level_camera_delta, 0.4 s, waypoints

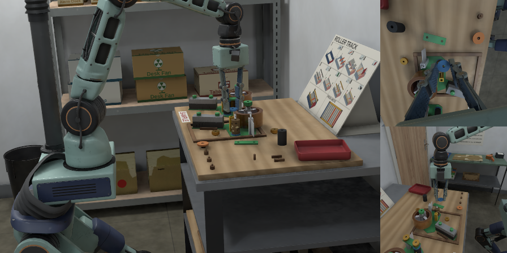R 108 480 1700, 1 100 0, -93 1 -37, 28. Base. Camera 614, -2 31 95, 100 5 0

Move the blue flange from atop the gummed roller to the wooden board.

R480540420500500501493 B500500500
